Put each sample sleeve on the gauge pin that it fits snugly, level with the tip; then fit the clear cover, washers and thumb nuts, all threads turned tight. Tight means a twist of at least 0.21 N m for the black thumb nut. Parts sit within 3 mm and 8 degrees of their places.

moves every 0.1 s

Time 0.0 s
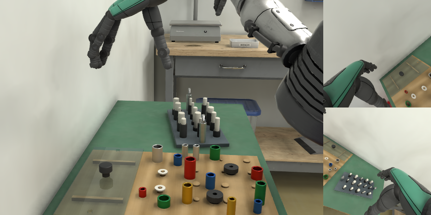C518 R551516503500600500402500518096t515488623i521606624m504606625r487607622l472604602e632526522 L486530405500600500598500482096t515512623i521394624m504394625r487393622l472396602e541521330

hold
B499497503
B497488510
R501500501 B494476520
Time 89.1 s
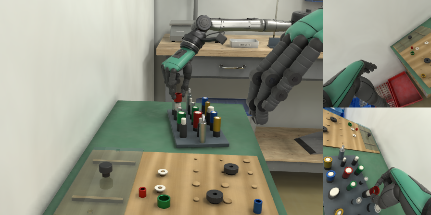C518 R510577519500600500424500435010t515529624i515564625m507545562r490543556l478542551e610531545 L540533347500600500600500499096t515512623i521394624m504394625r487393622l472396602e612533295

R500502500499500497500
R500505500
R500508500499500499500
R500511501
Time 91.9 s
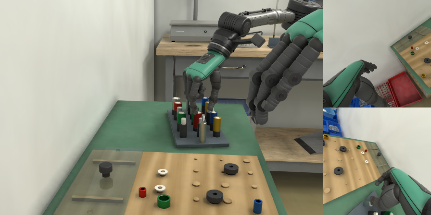C518 R525571465501600500416501446019t515523624i515570626m506544573r490540566l478539560e604522541 L540533347500600500600500499096t515512623i521394624m504394625r487393622l472396602e611533295

R515494446499503500500m500500501e476478481
R514494446499503500500e474476477
R514496445500503500500e472475472
R514499445500503500500e471476467
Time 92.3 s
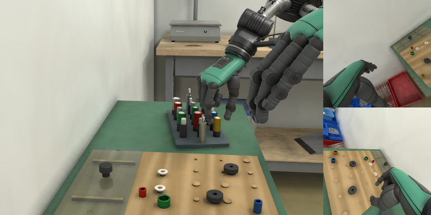C518 R531569442501600501414501450019t515523624i515570626m506543574r490540566l478539560e593512531 L540533347500600500600500499096t515512623i521394624m504394625r487393622l472396602e611533295

R514504446500503500500e471479463
R514507446500503501500e471482460
R514513447e471486456
R513518449499502500500e472492453
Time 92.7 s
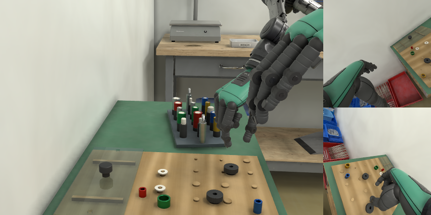C518 R537573419500600502412501453019t515523624i515570626m506543574r490540566l478539560e580504513 L540532347500600500600500499096t515512623i521394624m504394625r487393622l472396602e611533295

R512523452499502500500e474497452
R511526456500502500500e477501453
R510525463500502500500
R508522471
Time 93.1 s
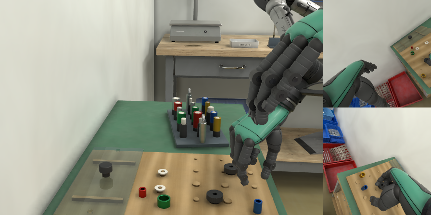C518 R542584401501600502410502456019t515523624i515570626m506543574r490540566l478539560e571504493 L540533347500600500600500499096t515512623i521394624m504394625r487393622l472396602e611533295

R505515481
R503509489
R502504496
R501501499
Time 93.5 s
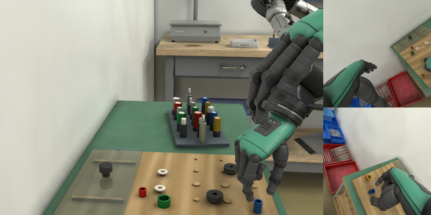C518 R543588396501600502410501456019t515523624i515570626m506543574r490540566l478539560e568506486 L540533347500600500600500499096t515512623i521394624m504394625r487393622l472396602e611533295

hold
hold
R499506501t500505500i500494500
R499513501
R500513500i500494500
